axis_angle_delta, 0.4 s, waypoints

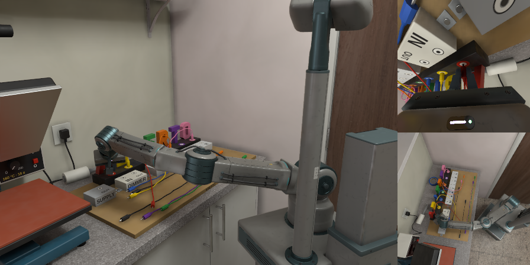R 554 587 82, 65 -5 -76, 7 100 0, 12. Base. Camera -651 690 568, 89 -36 -29, -38 -92 -2

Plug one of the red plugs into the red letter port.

position: 0.1 0.0 -0.9; rotation: -0.19 0.96 -0.21 0.5; gripper: 0.0
base: 0.0 0.0 0.0
